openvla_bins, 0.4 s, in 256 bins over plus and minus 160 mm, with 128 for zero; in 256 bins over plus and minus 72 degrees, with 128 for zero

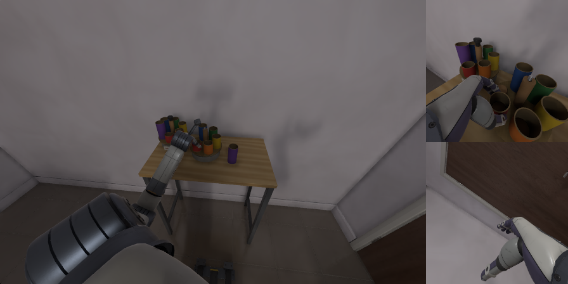R 502 67 204, 22 -67 71, 97 10 -21, 96, tips 15 -12 123, 21 106 124, 4 106 125, -13 107 122, -28 104 102. L -94 8 790, 47 36 81, 67 45 -59, 45, tips 14 -15 124, 24 -75 125, 6 -76 125, -10 -42 56, -22 -41 51. Head 41 37. Camera 588, 0 -80 -60

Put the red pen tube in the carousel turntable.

128 128 128 128 128 128 255 128 128 128 128 128 128 128 128 128 128 128 128 128 128 128 128 132 131 128 128 128 81 128 128 128 128 128 128 128 128 128 128 127 127 128 128 128 128 128
